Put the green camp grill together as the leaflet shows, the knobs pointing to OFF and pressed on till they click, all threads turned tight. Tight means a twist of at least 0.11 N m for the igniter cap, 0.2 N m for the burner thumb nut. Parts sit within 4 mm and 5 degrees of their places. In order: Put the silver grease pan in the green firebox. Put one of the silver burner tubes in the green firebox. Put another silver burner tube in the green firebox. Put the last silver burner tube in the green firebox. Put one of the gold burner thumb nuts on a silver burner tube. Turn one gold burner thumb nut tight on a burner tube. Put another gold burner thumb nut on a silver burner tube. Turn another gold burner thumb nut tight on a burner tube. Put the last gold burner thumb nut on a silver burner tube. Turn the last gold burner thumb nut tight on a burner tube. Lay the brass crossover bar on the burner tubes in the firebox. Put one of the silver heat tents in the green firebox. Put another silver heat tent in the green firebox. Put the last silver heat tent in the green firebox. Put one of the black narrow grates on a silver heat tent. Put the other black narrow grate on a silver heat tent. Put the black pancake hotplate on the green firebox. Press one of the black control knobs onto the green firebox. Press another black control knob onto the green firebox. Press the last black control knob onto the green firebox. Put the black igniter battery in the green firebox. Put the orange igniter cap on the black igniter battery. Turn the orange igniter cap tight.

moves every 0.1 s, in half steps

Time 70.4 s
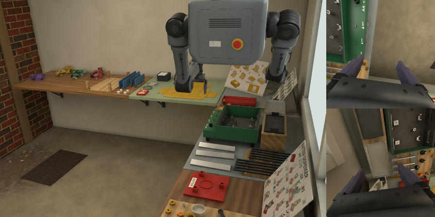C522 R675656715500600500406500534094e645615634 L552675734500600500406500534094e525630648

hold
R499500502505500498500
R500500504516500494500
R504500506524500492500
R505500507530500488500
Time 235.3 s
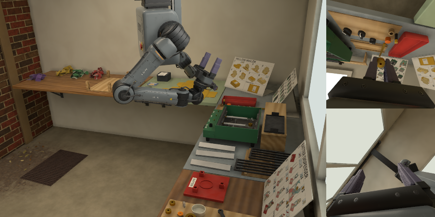C522 R559583608544411510464493593094e450613578 L597695809571567477533498594022e529620749

B505493485
B511485468
B516478452
B519474443
B520473441
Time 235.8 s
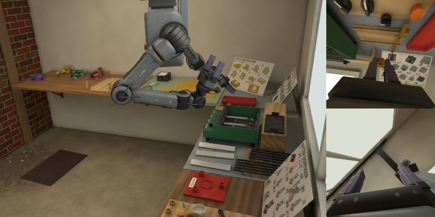C522 R561583591545411504476493597094e449613577 L626695786567567467546498589022e551620735

B518475446
B514480458
B508489475
hold
hold
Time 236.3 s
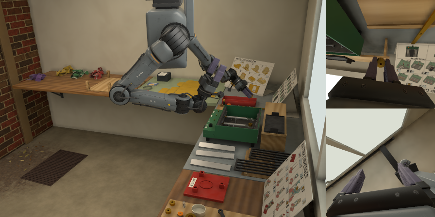C522 R561583575545411498489493599094e448613575 L651695759562567459557498582022e570620718

hold
hold
hold
hold
L496504480505496509500
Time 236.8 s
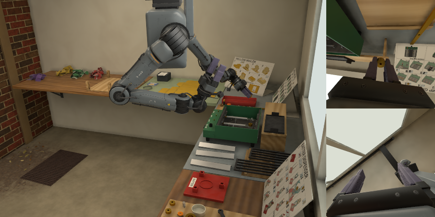C522 R561583575545411498489493599094e448613575 L650695760561568460556498583022e569620719

L491506458510494520500
L490508433514492531500
L487508425519488538500
L485506415520486541500
L485504411520486541500
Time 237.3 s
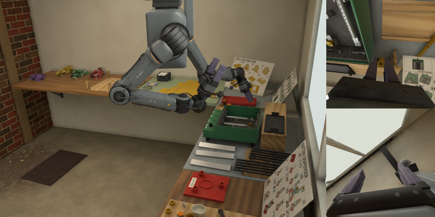C522 R561583575545411498489493599094e448613575 L647697740538590478547502588022e562630694

L487502412520486541500
L485504411519488543500
L485506413519488543500
L484512419518488540500
L489540446512492526500
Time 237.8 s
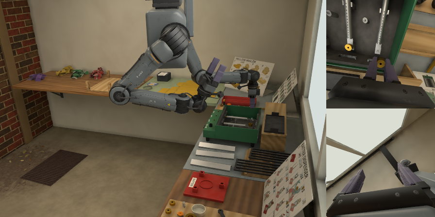C522 R561583575545411498489493599094e448613575 L643699717503600499535500594022e553635696

L494566475506498512500
L497562492
L501542498
L503524499
L502512501
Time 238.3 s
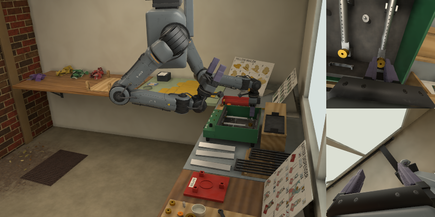C522 R561583575545411498489493599094e448613575 L642712715500600500535500594022e557633697

hold
hold
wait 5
L500502500
L502506501
L502508501
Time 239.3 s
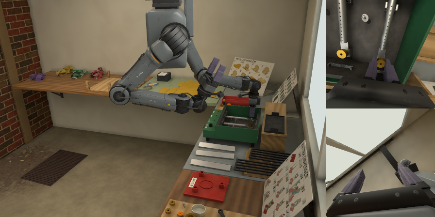C522 R561583575545411498489493599094e448613575 L642713715500600500535500594022e557633697

L500510500
L500510500
L500510500
L500510500
L500510500
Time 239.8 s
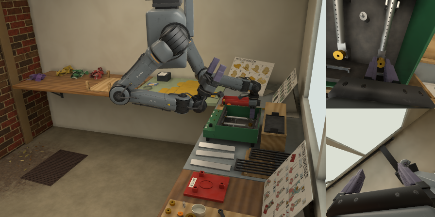C522 R561583575545411498489493599094e448613575 L642716715500600500535500594022e558632698

L500508500
L500500500
hold
hold
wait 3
L500500500500548500500
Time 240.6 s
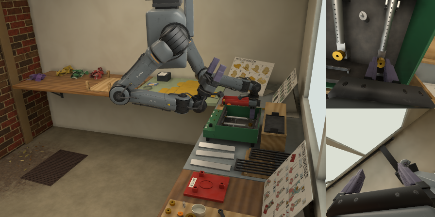C522 R561583575545411498489493599094e448613575 L642716715500600500540500592022e558632698

L500500500500596500500
L500500500500610500500
L500500500501612498500
L500500500501614498500
L500500500500614500500
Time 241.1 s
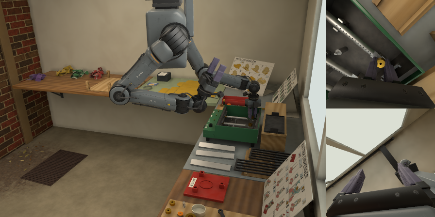C522 R561583575545411498489493599094e448613575 L642716715500600500599500511022e559631706

L500500500502614501500
L500500500501614498500e517480533
L500500500500614500500
L500500500500614500500
L500500500500612500500
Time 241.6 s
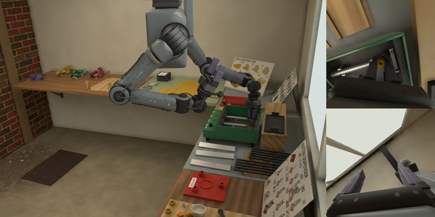C522 R561583575545411498489493599094e448613575 L642716715500600500565500424022e565624715

L500500500501612498500e522478524
L500498500500614500500
L500500500500606500510
L500500500500564500509
L500500500500520500500
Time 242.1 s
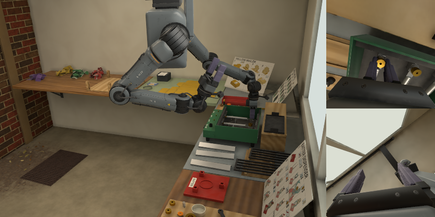C522 R561583575545411498489493599094e448613575 L642716715500600500478500403022e571618720

hold
hold
hold
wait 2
L500500500500452500500e486516493
L500500500500404500500
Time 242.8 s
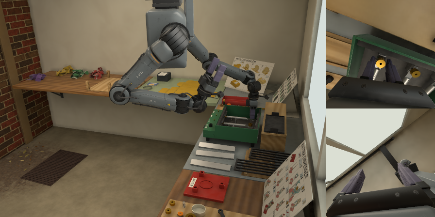C522 R561583575545411498489493599094e448613575 L642716715500600500491500400031e570619720

L498500499500388500500
L502500501500386500500
L502502501500386500500e474528472
L500500500502388501500
L498500499502388501500
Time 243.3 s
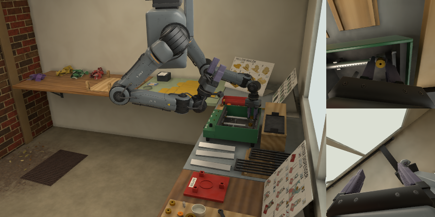C522 R561583575545411498489493599094e448614575 L642716715500600500585500447031e563626713

L500500500501388498500
L500502500501386498500
L500502500500386500500
L503500499500388500500
L500500500502388501500
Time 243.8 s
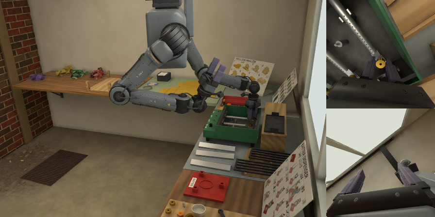C522 R561583575545411498489493599094e448614575 L642717715500600499586500551031e558631704

L500500500502388501500
L500500500500388500500
L502500501500388500500e507500463
L500500500502388501500
L501500498502388501500
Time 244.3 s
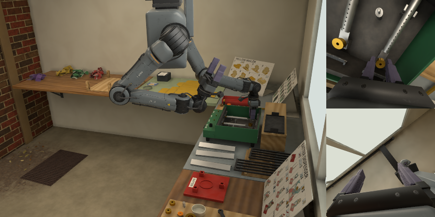C522 R561583575545411498489493599094e448614575 L642717715500600499494501600031e559632695

L502500501502388501500
L500500500500388500500
L500500500501386498500
L500502500502388501500
L502500501502388501500
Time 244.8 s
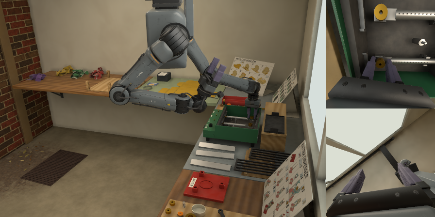C522 R561583575545411498489493599094e448614575 L642717715500600500408500540031e567628687

L502498501500388500500
L497500501500388500500
L498500499500388500500
L500500500500388500500
L500500500499388502500
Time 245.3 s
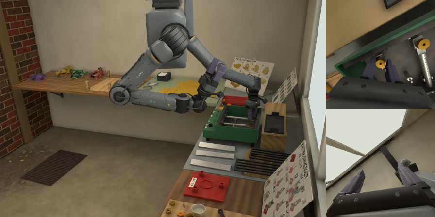C522 R561583575545411498489493599094e448614575 L642717715501600500422501437031e576620683

L502500501499396502484
L502500501502436501500
L500500500502478501500
hold
hold
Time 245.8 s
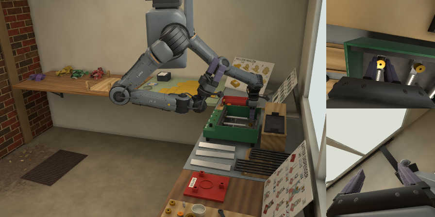C522 R561583575545411498489493599094e448614575 L642717715500600500463500407023e581616683

hold
L500500500500550500491
L500500500500598500500
L499500502500612500500
L499500502500614500500
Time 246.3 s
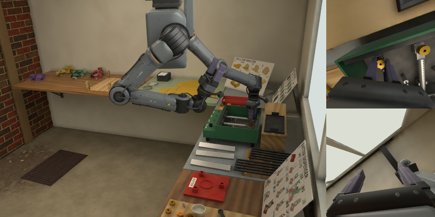C522 R561583575545411498489493599094e448614575 L642717715500600500417500443022e577620683

L499500502500614500500
L500500500500612500500
L500500500500614500500e459530520
L499500502500614500500
L499500502500614500500
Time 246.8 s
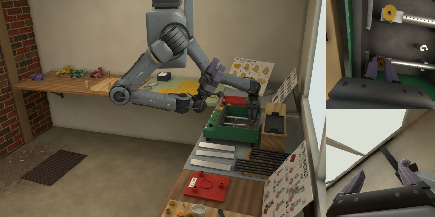C522 R561583575545411498489493599094e448613575 L642717715500600500412500548022e567628687

L500500500500614500500
L500500500500614500500
L500500500500614500500
L500500500500614500500
L500500500500614500500
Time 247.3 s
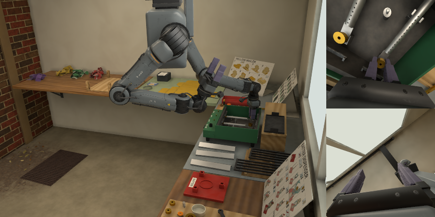C522 R561583575545411498489493599094e448613575 L642717715500600500502500600022e559632695

L500500500500614500500
L500500500500614500500
L500500500500614500500
L500500500500614500500
L500500500500614500500
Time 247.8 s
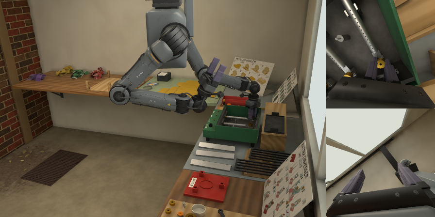C522 R561583575545411498489493599094e448613575 L642717715500600500584500554022e559631704

L500500500500614500500
L500500500500614500500
L500500500501614498500e518482531
L500500500501614498500
L500500500500614500500
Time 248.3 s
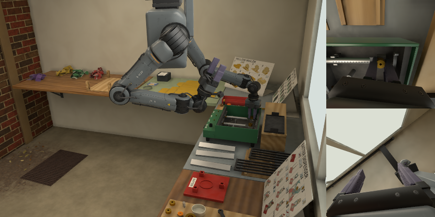C522 R561583575545411498489493599094e448613575 L642717715500600500586500449022e564626714

L500498500500614500500
L500498500500612500500
L500498500500612500500e521478517
L500498500500606500510
L500498500500566500509
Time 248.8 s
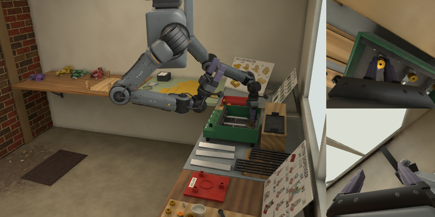C522 R561583575545411498489493599094e448613575 L642717715500600500486500401022e571619720

hold
L500498500500502500500
hold
hold
L500500500
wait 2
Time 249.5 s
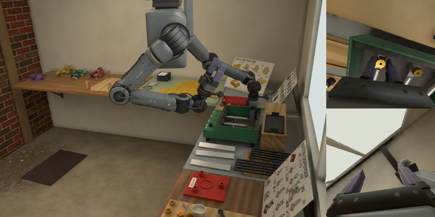C522 R561583575545411498489493599094e448613575 L642717715500600500476500403031e571618720

L501500498500452500500
L501500498500402500500
L500502500500386500500e474528481
L500500500500388500500
L498500499500388500500
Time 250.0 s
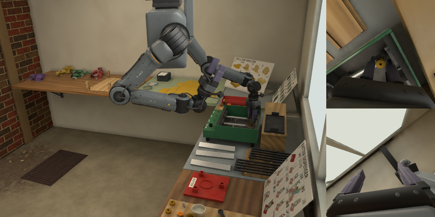C522 R561583575545411498489493599094e448613575 L642717715500600500554500416031e566623716

L502500501500386500500
L500500500500386500500
L500500500502388501500e474526463
L500502500502388501500
L500502500500388500500
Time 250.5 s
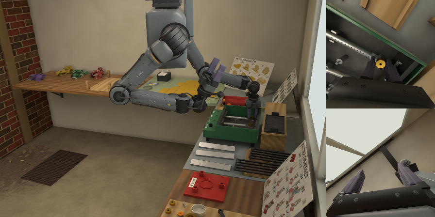C522 R561583575545411498489493599094e448614575 L642717715500600500600500510031e560630707

L500500500503388499500
L500498500503388499500
L501500498500388500500
L500500500500388500500
L502500501500388500500
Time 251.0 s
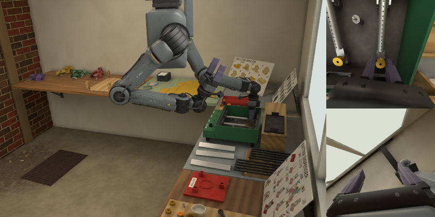C522 R561583575545411498489493599094e448613575 L642717715500600500537500593031e558632698

L502500501500388500500
L502498501502388501500
L500500500502386501500
L498500499502386501500
L500500500500388500500e534478470
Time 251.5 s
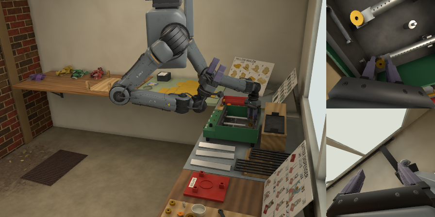C522 R561583575545411498489493599094e448613575 L642717715500600500434500575031e563630690

L500500500500388500500
L500500500502388501500
L500500500502388501500
L500498500500388500500
L500500500500388500500
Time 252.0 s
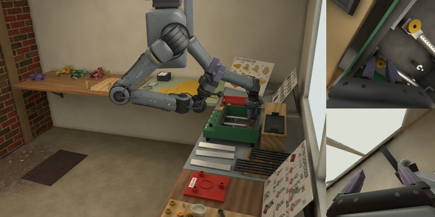C522 R561583575545411498489493599094e448613575 L642717715501600500401501487031e573623684

L500500500500388500500
L500498500500388500500
L500500500499394502484
L502500501500436500500
L502498501500478500500
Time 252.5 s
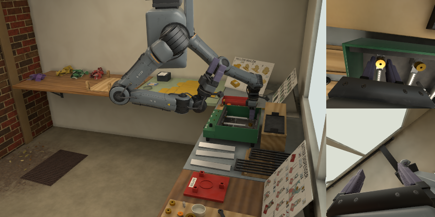C522 R561583575545411498489493599094e448613575 L642717715500600500461500408031e581616683

hold
hold
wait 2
L500500500500502500490
hold
hold
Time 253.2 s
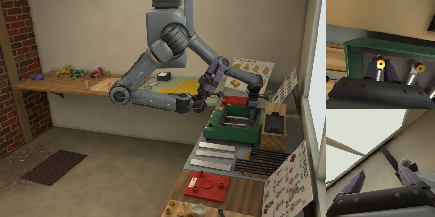C522 R561583575545411498489493599094e448613575 L642717715500600500462500407023e581616683

L500500500500548500500
L500500500500598500500
L500500500500612500500e469530505
L500500500500612500500
L499500502500614500500
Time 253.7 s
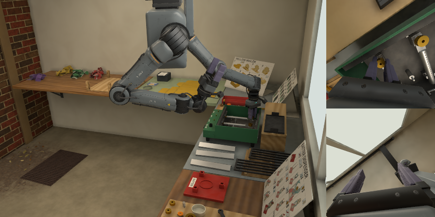C522 R561583575545411498489493599094e448614575 L642717715500600500407500463022e575622684

L500500500500614500500
L500500500500614500500
L500500500500614500500
L500500500501614498500
L500500500501612498500
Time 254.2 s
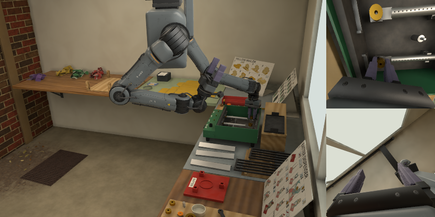C522 R561583575545411498489493599094e448613575 L642717715500600500425500566022e565629689

L500500500500612500500
L500500500500614500500
L500500500500614500500
L500500500500614500500
L500500500500612500500
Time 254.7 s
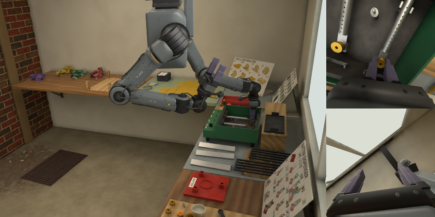C522 R561583575545411498489493599094e448613575 L642717715500600500524500597022e559632697

L500500500500612500500
L500500500500614500500
L500500500500614500500
L500500500500612500500
L500500500500612500500
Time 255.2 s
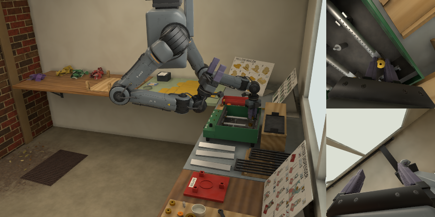C522 R561583575545411498489493599094e448613575 L642717715500600500597500523022e559631706

L500500500500614500500
L500500500500614500500
L500498500500614500500e521478530
L500498500500612500500
L500498500500612500500
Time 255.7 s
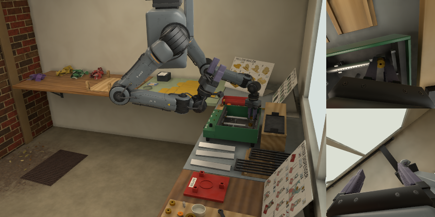C522 R561583575545411498489493599094e448613575 L642717715500600500565500424022e565624715

L500498500500614500500
L500498500500614500500
L500498500500604500510
L500498500500564500509e508490506
hold
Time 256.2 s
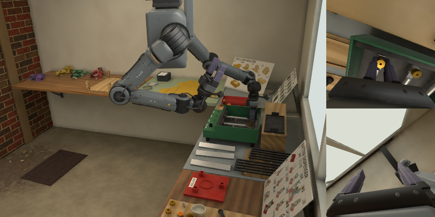C522 R561583575545411498489493599094e448613575 L642717715500600500477500403028e571618720

L500498500500502500500
hold
hold
hold
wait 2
L501500498500452500500
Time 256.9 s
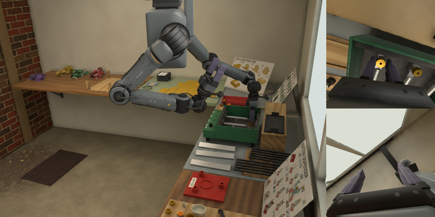C522 R561583575545411498489493599094e448613575 L642717715500600500476500403031e571618720

L501500498500402500500
L500502500500388500500
L499502502500388500500e471530477
L500500500500386500500
L498502499500386500500
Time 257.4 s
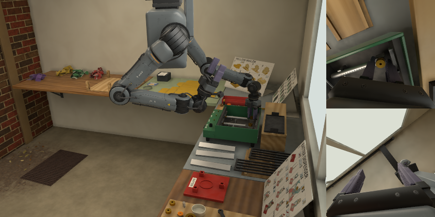C522 R561583575545411498489493599094e448613575 L642717715500600499571500429031e565625715

L502500501501388498500
L500500500502388501500
L498500499502386501500
L500500500501386498500
L500500500500388500500
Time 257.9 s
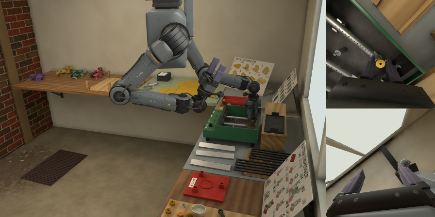C522 R561583575545411498489493599094e448613575 L642717715500600500595500531031e559631706

L500500500500388500500
L503498499503388499500
L500500500502388501500
L500500500500388500500
L502500501500388500500e513496464
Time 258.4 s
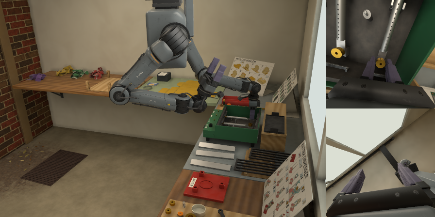C522 R561583575545411498489493599094e448613575 L642717715500600500516500599031e558632697

L500500500500388500500
L503500499502388501500
L499500502502388501500
L502498501502388501500
L500500500500386500500
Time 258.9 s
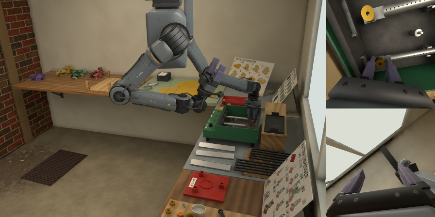C522 R561583575545411498489493599094e448613575 L642717715500600500420500559031e565629689

L500500500500388500500
L498500499500388500500
L502500501502388501500
L500500500501388503500
L500498500500388500500
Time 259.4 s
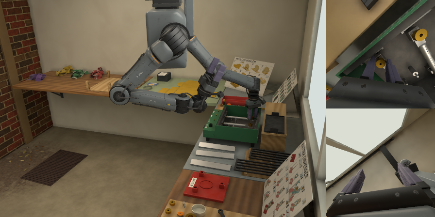C522 R561583575545411498489493599094e448613575 L642717715500600500410500456031e575621684

L500498500500386500500
L501500498500394500484
L502500501500436500500
hold
hold
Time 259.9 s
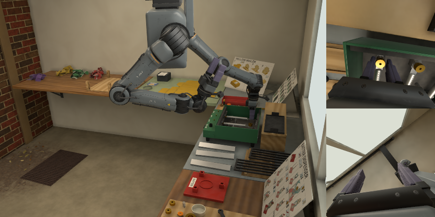C522 R561583575545411498489493599094e448613575 L642717715500600500462500407026e580616683

hold
L500498500500500500500
hold
hold
L500498500500548500500
L500498500500598500500
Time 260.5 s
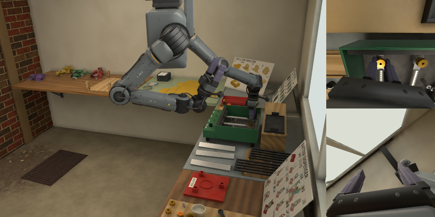C522 R561583575545411498489493599094e448614575 L642717715500600500440500420023e579617683

L500498500500614500500
L500498500500614500500
L500498500500614500500
L500498500500614500500
L500498500500614500500e458532518
